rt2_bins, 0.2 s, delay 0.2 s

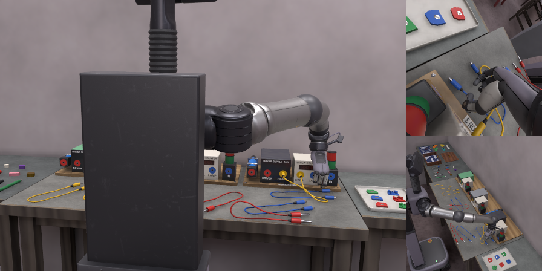R 534 -438 37, 41 6 -91, -90 -12 -41, 12, tips 14 22 90, 15 57 92, 5 37 62, -9 33 55. Base. Camera -902 -233 469, 97 14 -19, 14 -99 1

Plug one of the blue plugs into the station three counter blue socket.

0 132 126 115 111 127 134 227 128 129 127 129 125 128 127 128 128 128 128 128 128 128 128
